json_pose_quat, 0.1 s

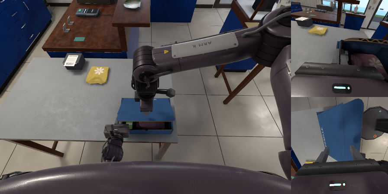R 424 -3 256, 15 -1 -99, -99 1 -15, 69. L 426 135 133, 95 1 -31, 2 -100 4, 3. Base. Head 0 57. Camera 125 2 792, 54 0 -84, 0 -100 0
{"right": {"position": [0.424, -0.003, 0.256], "rotation": [0.052, -0.702, 0.708, -0.057], "gripper": 0.069}, "left": {"position": [0.426, 0.135, 0.133], "rotation": [0.010, 0.810, 0.020, 0.586], "gripper": 0.003}, "base": [0.000, 0.000, 0.000], "head": [-0.001, 1.000]}

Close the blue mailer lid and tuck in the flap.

{"right": {"position": [0.424, 0.001, 0.254], "rotation": [0.054, -0.702, 0.707, -0.056]}, "left": {"rotation": [0.009, 0.811, 0.021, 0.585], "gripper": 0.004}}
